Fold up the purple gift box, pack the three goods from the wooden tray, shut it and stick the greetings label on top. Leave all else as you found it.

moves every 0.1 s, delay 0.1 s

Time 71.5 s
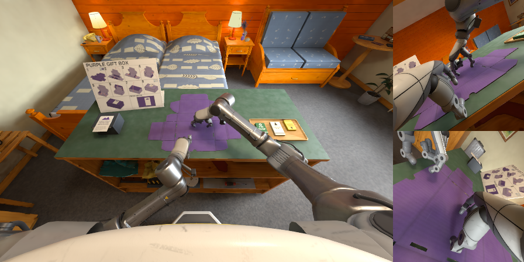C553 R504655376501599515400500507041t513511630i516592632m507547580r490544571e582618302 L489652337519589542489544411024t515477622i517421623m507453580r489457571e411645238 E500552

L499507510e501499517
L499502510e502499519
Rt500499501 L499498508
L498492506502499501500
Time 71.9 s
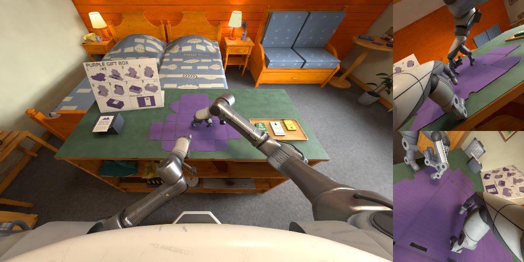C553 R504655376501599515400500507041t512511630i516591632m507547580r490544571e582618301 L489654340519589541489544411024t515477622i517421623m507453580r489457571e411645240 E500552

L498485506504498503500
Ri503513502 L498480508504499500500
L499478510504501497500
L498480513503500499500e501496526
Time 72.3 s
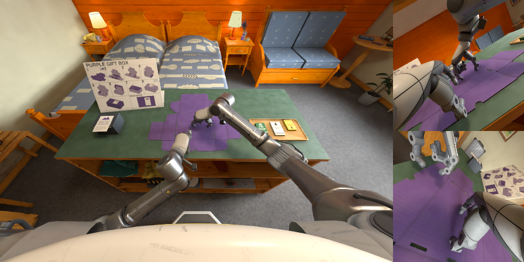C553 R504655376501599515400500507042t512511631i516591632m507547580r490544571e582618302 L489647343518587546490548413024t515477622i517421623m507453580r489457571e412645243 E500552

L499484515502498504500
Ri503514501 L499488519502496508500
L498493522501495509500
L493497525501496507500
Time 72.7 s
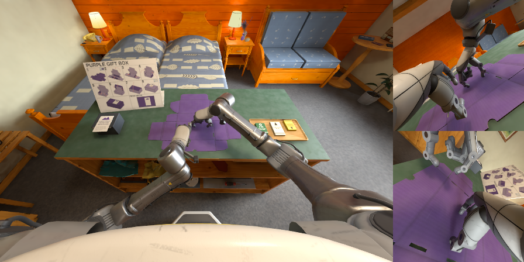C553 R504655376501599515400500507042t512510631i516591632m507547580r490544571e582618301 L488640350511586549489550414024t515477622i517421623m507453580r489457571e414644251 E500552

L488501525500498503500
L486505524498499501500
L488509522495500500500e496491526
L489511522491500501500e496489531
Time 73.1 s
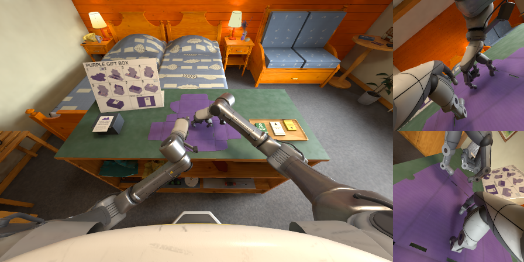C553 R504655376501599515400500507042t512510631i516591632m507547580r490544571e582618301 L484640360505588548490548413024t515477622i517421623m507453580r489457571e416643259 E500552

L488512523488500501500
L489511520488500501500
L491510516490500501500
L492496509494502501500
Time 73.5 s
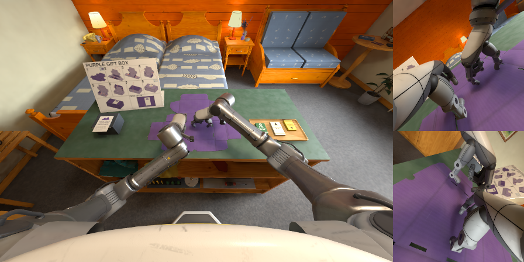C553 R504655376501599515400500507042t512510631i516591632m507547580r490544571e582618301 L480645368504594534489534407024t515477622i517421623m507453580r489457571e414639269 E500552

L492480503497504501500
Ri503514500 L488475502499508501500
L485480506499512501500
L481490512498516501500
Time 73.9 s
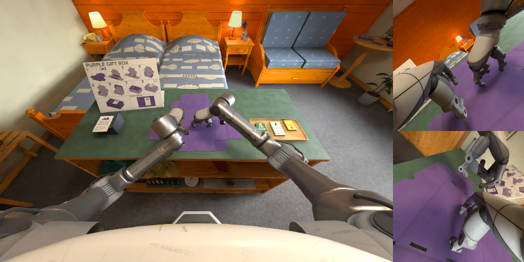C553 R504655376501599515400500507042t512511631i516592632m507547580r490544571e582618301 L476638369505595529480530407024t515477622i517421623m507453580r489457571e410635275 E500552

L479498515497518501500
L478503517497518501500
L478504517498518501500
Ri502513502 L479504517498519501500
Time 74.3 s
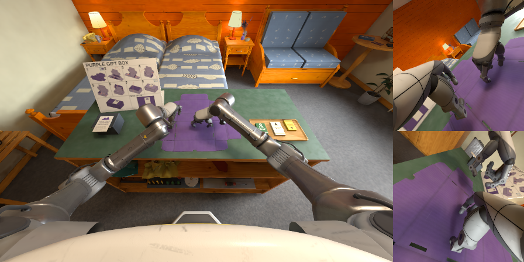C553 R505655376502599515400501507042t512510631i516592631m507547580r490544571e582618301 L469636375509597524457526413024t515477622i517421623m507453580r489457571e396626280 E500552

L479504517498519501500
Rt500500499 L479505517498519501500
L479506517498518501500
L481509517498518501500
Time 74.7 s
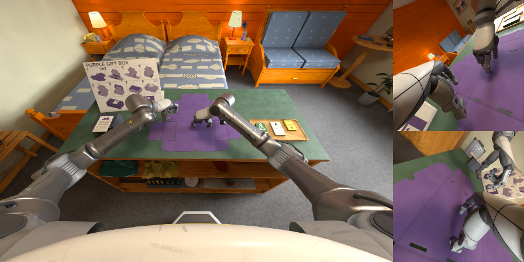C553 R505655376501599515400500507042t512510630i516591632m507547580r490544571e582618301 L462637381512597519435522428024t515477622i517421623m507453580r489457571e383612286 E500552

L484513517498518501500
Rt500500501 L487516517497519501500
L488518517497518501500
L489519516498518501500
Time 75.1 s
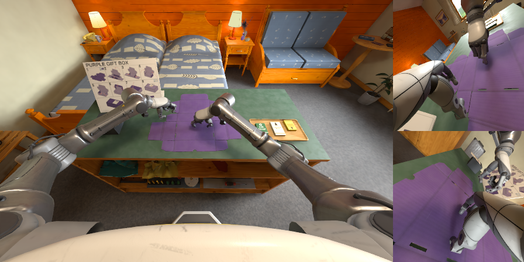C553 R505655376501599515400500507042t512510630i516591632m507547580r490544571e583618301 L456642388514598512417518447024t515477622i517421623m507453580r489457571e378599294 E500552

L490520516498518501500
L493519514498516501500
L495519511498513501500
L497521506499508501500
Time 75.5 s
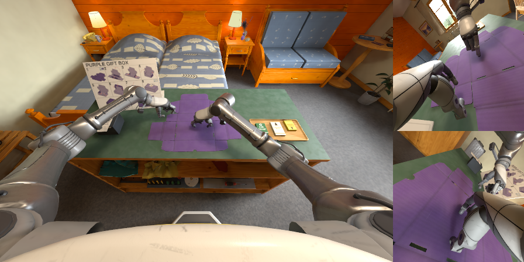C553 R505655376501599515400500507042t512510631i516591632m507547580r490544571e583618301 L453650394515599506407516468024t515477622i517421623m507453580r489457571e385594303 E500552

L499522503
Rt500500499 L500517501
hold
hold
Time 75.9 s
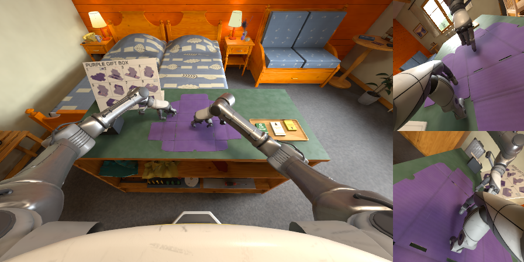C553 R505655376501599515400500507042t512510630i516591632m507547580r490544571e583618301 L453656395515599504405516472024t515477622i517421623m507453580r489457571e391596306 E500552

hold
Rt500500501
hold
L498503499
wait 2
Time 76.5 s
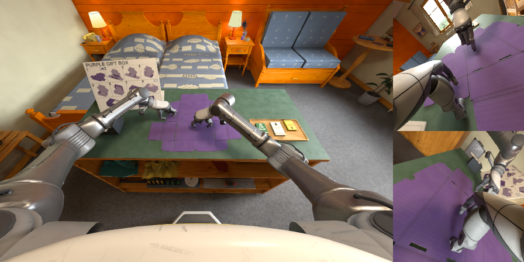C553 R505655376501599515400500507042t512510631i516591632m507547580r490544571e583618301 L453657395515599504405515472024t515477622i517421623m507453580r489457571e390596306 E500552

Ri502513502
hold
L499501499
L499490494500499499500e500493505
L500477488499497499500
Ri502513501 L502471481499493499500
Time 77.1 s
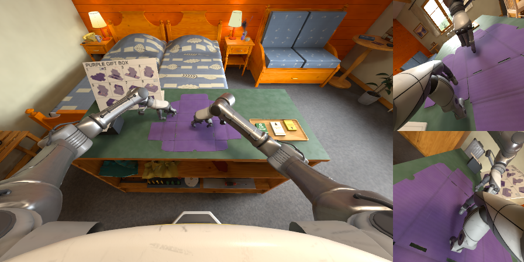C553 R504655376501599515400500506042t512510631i516591632m507547580r490544571e583618301 L453654393515599505405516471024t515477622i517421623m507453580r489457571e389596305 E500552

L506473474498489498500
L510482470498485498500
L514492468498482497500
Ri503514500 L516498466497481496500
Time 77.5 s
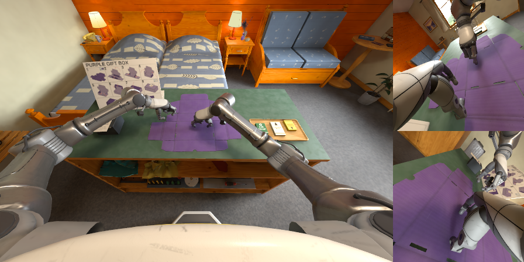C553 R505655376501599515400500507042t512510631i516591632m507547580r490544571e583618301 L457643382516599505412516455024t515477622i517421623m507453580r489457571e377593297 E500552

L516499466497481496500
L516499466497481496500
L517499466498480497500
L518501466498480497500
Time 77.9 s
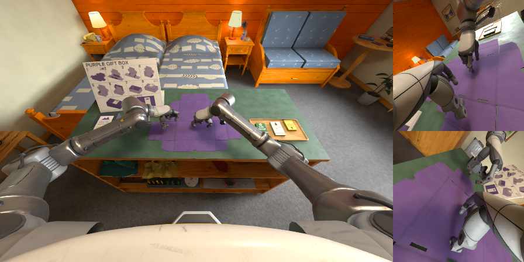C553 R505655376501599515400500507042t512511631i516592631m507547580r490544571e583618301 L464641368519598506429518432024t515477622i517421623m507453580r489457571e373601286 E500552

L519503467497481497500
L521507467497481497500
L523510468498480497500
L526514468498480497500
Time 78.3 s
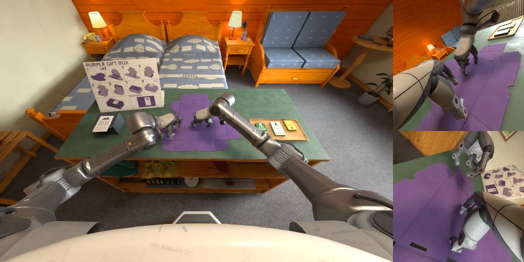C553 R505655376501599515400500507042t512511631i516592631m507547580r490544571e582618301 L472642355521597509451518415024t515477622i517421623m507453580r489457571e380618275 E500552

Rt500500499 L527516469497481497500
Ri503512502 L527517470497481498500
L526517471497481498500
Rt500500501 L519517478498486499500
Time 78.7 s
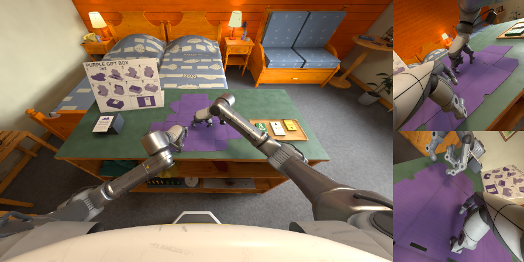C553 R504655376501599515400500507042t512511630i516591631m507547580r490544571e582618301 L484647342523597512477517404024t515477622i517421623m507453580r489457571e397635263 E500552

Rt500500501 L511519488499492500500
L504522496
L500523501
L499518503
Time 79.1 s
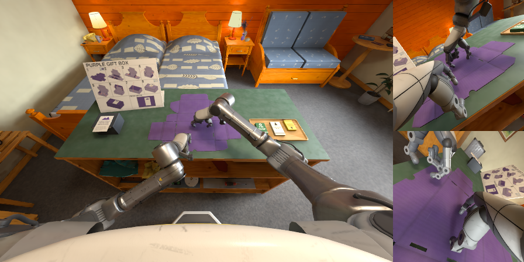C553 R504655376501599515400500507042t512510631i516591632m507547580r490544571e582618301 L488654338522597513488516402024t515477622i517421623m507453580r489457571e407641255 E500552

L499512504
L499507503
hold
Ri503513501 Lt500500501
hold
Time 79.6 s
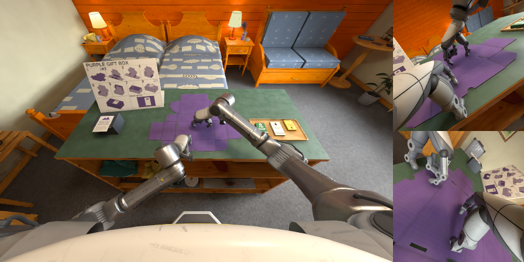C553 R504655376501599515400500507042t512511631i516591632m507547580r490544571e582618302 L488657339522597513487516402024t515477621i517421623m507453580r489457571e407642254 E500552

L498503501
L498503505
L498503509t500500501
L499503509
L499503506500499499500
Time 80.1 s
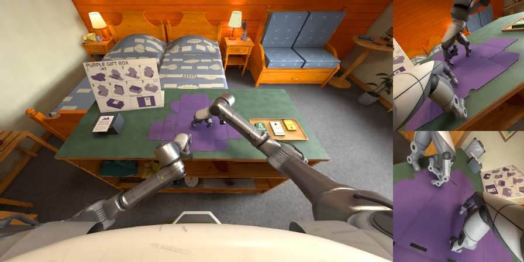C553 R504655376501599515400500507042t512511631i516591632m507547580r490544571e582618302 L488657341522597513487516402025t515478622i517421623m507453580r489457571e407642255 E500552

L498503503t500498501
L498502502500500500500
Rt500500499 L498502502t501496501
L498501502501500500500t501495501
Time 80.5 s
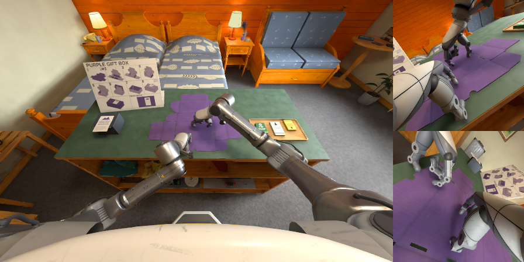C553 R504655376501599515400500507042t512511631i516591632m507547580r490544571e582618302 L488657342522597512488515402027t515480623i517421623m507453580r489457571e408642256 E500552

L498500502502500500500
L498499501t501494500
Rt500500501 L498498501502500499500t501493499
L498497502502500499500t502492498
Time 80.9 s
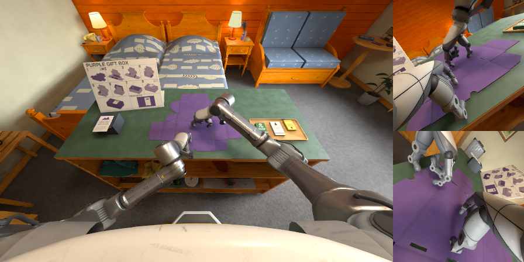C553 R504655376501599515400500507042t512511630i516591632m507547580r490544571e582618302 L488656342522596514488517402027t514480624i517421623m507453580r489457571e408642256 E500552

L498497502503500499500e499498508
L498496502505500500500e498498507
Ri504513502 L498496502505500500500t502491497
L498496502505500499500t502490497
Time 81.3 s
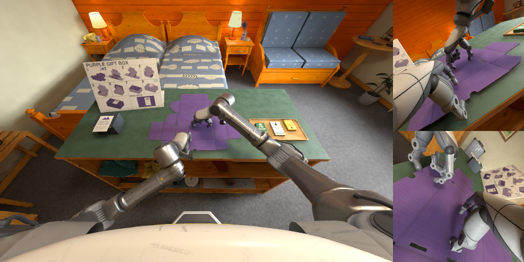C553 R504655376501599515400500507042t512511631i516591632m507547580r490544571e582618302 L488654342523595519488522403027t514480623i517421623m507453580r489457571e407642255 E500552

L498496502505500499500
L498496502506500499500
Ri503513501 L498497502t502489497
hold
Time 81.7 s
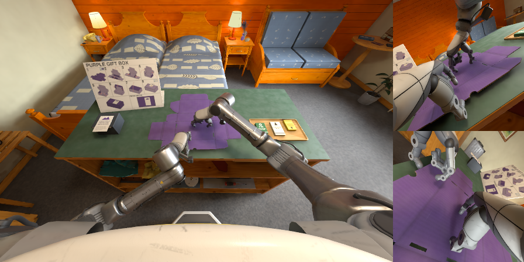C553 R504655376501599515400500507042t512511631i516591632m507547580r490544571e582618302 L488652342524594526489529405026t515480622i517421623m507453580r489457571e407642252 E500552

L499500503501501500500
Lt502489498
hold
Lt502488498
L498499503502500499500
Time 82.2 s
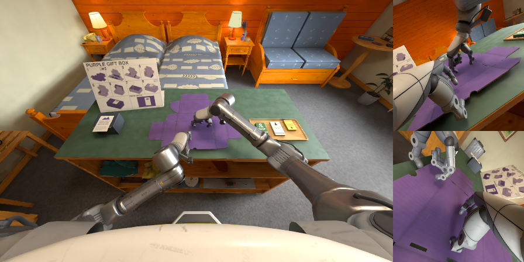C553 R504655377501599515400500507042t512511631i516591632m507547580r490544571e582618302 L488652342524594526488530405025t515479622i517421623m507453580r489457571e406642252 E500552

Ri503513500 L498497503505500499500
L498495503506500499500t502488498
L499495504507500499500
L499495504507500499500t502488498
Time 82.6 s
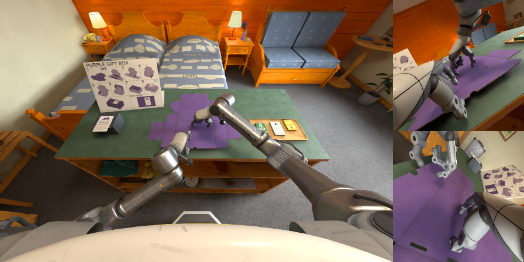C553 R504655377501599515400500507042t512511631i516592631m507547580r490544571e582618302 L488650342525592532488535407025t515478622i517421623m507453580r489457571e406642250 E500552

L499496504506500499500
L499496504505500499500
Ri503512502 L499496505504500500500t502488498
L499497505504499501500t502488498
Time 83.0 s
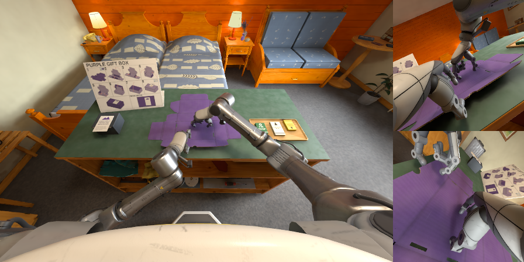C553 R505655377502599515400501507042t512511631i516592631m507547580r490544571e582618302 L488648343525589539489542410024t515478622i517421623m507453580r489457571e406643247 E500552

L499497505504499501500t502488498
L499499504
hold
hold
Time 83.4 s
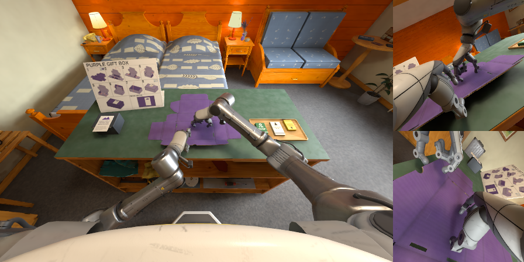C553 R504655377501599515400500507042t512511631i516591632m507547580r490544571e582618302 L488646344524588542489545412023t515476622i517421623m507453580r489457571e407643247 E500552

Lt502490499
hold
L499501504502499500500
L499499505503499501500
L499498506504499502500t502491499
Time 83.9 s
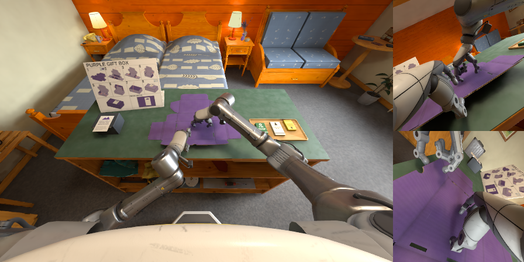C553 R505655377501599515400500507042t512511631i516591632m507547580r490544571e582618302 L488646344524587543489546412022t515476622i517421623m507453580r489457571e408643247 E500552

Rt500500499 L500497507504499502500
L500497507503498503500t501493500
L499496508502498503500
Rt500500501 L499496509501498503500t501494500e506498521
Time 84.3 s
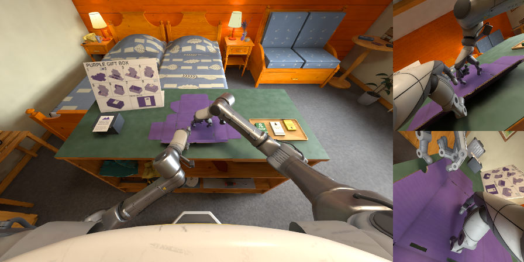C553 R504655377501599515400500507042t512511630i516591632m507547580r490544571e582618302 L488643345520586547489550414021t516474622i517421623m507453580r489457571e409644248 E500552

L499496510501498503500t501495500
L500496511501497504500t501496500
Ri502512502 L499496512501497505500t501497500
L498496514501497505500t500498500
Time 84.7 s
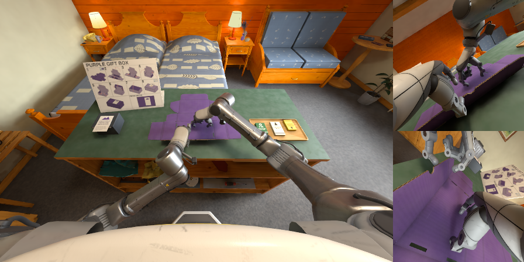C553 R504655376501599515400500507042t512511631i516591632m507547580r490544571e582618302 L488641348514586549490550414020t516474622i517421623m507453580r489457571e412644252 E500552

L497498516501497505500t500498500
L494500517t500499500
L492502516500499502500t500499500
L493502511t500499500
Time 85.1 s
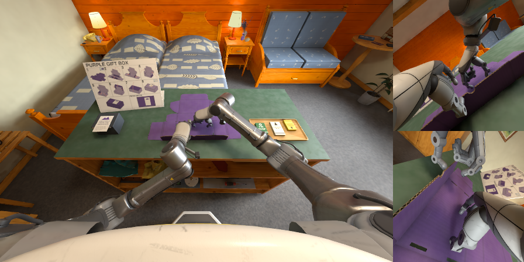C553 R504655376501599515400500507042t512511631i516591632m507547580r490544571e582618302 L487639353507587550490550414021t516474622i517421623m507453580r489457571e414643258 E500552

L496501506500500500500t500499499
Lt500499499
Lt500499499
Lt500499500
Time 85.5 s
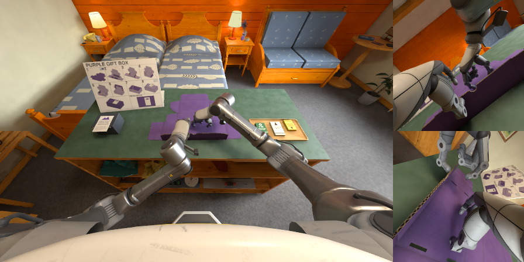C553 R504655376501599515400500507042t512511631i516591632m507547580r490544571e582618301 L486639356506587549489550414023t515477622i517421623m507453580r489457571e414643259 E500552

L497502502
Ri503513501 L495503506
L493504510e496494515
L490508516497500500500
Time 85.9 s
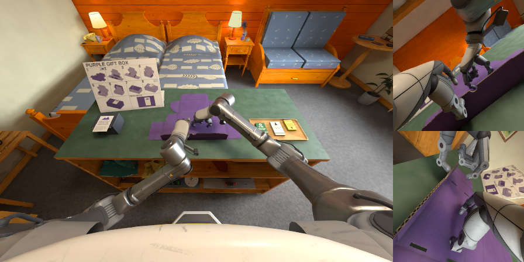C553 R504655376501599515400500507042t512511631i516591632m507547580r490544571e582618302 L485639356506587550490550414024t515477622i517421623m507453580r489457571e413642259 E500552

L488511521493500501500
L487512525490500501500
L488512525488500502500
L489512521489500501500
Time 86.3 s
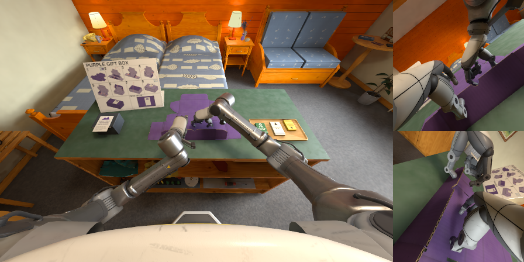C553 R504655376501599515400500507042t512511631i516591632m507547580r490544571e582618302 L482643364505591542489542410024t515478622i517421623m507453580r489457571e412640266 E500552

L490507516491501501500
Ri503512500 L491492508495503501500
L490477503498505501500
L487475504499509501500e479480523
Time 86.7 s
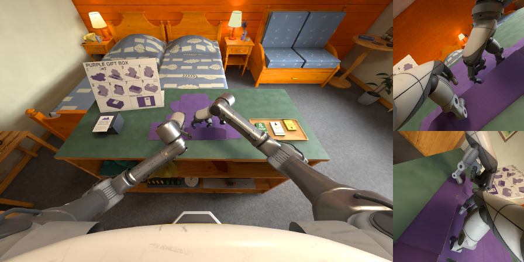C553 R504655376501599515400500507042t512511631i516591632m507547580r490544571e582618301 L478644369504595530487531406024t515478622i517421623m507453580r489457571e410636274 E500552

Rt500500499 L483482509498513501500e471475523
Ri503511502 L480492513498517501500
L479500515498519501500t500501500
L478503517498519501500
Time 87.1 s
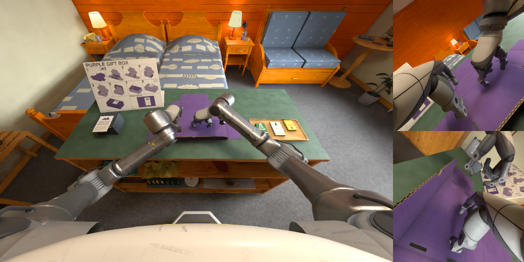C553 R504655376502599515400501507042t512511630i516591631m507547580r490544571e582618301 L473636371507596527470528409023t515476622i517421623m507453580r489457571e399628279 E500552

L478503517497519501500
Rt500500501 L479503517498519501500
L479503517498519501500
L479504517498518501500
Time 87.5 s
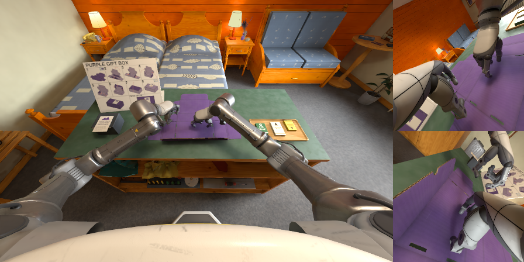C553 R504655376501599515400500507042t512511630i516591631m507547580r490544571e582618301 L465637378511597522446524419023t515477622i517421623m507453580r489457571e385615284 E500552

Ri503512502 L480506517498518501500
Rt500499500 L483510517497519501500
Ri503511503 L485513517497519501500
L487516516498518501500
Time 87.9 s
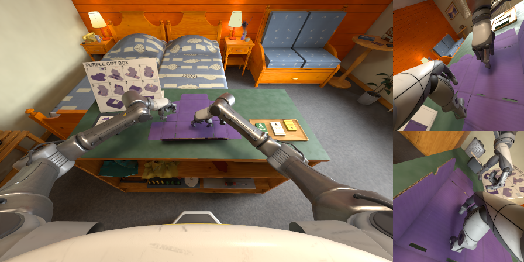C553 R505655376502599515400501507041t512511631i516591631m507547580r490544571e583618301 L458640384514598516426520436023t515477622i517421623m507453580r489457571e377600291 E500552

L489518516498518501500
L490518516498519501500
L492518516498518501500
Ri502512501 L494518513498515501500
